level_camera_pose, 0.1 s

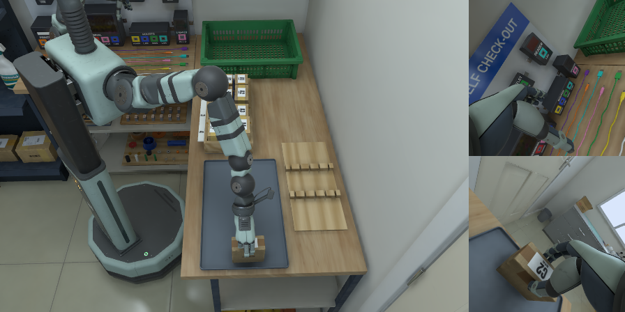R 40 1008 500, 0 100 1, 4 1 -100, 44, tips 13 10 104, 20 67 105, 5 67 105, -9 33 55. L -487 815 1509, 1 100 0, -31 1 -95, 81, tips 13 10 103, 18 -89 104, 3 -89 105, -11 -90 102. Base. Camera 1098, 0 77 64, 100 0 0
R510752375500600501504501400044t500500500i500500500m500500500r500500500 L378704627501600500469501405081t500500500i500500500m500500500r500500500 B500500500

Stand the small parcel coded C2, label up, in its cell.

R510752375500600501504501400030t500506500i500498500m500499500r500501499
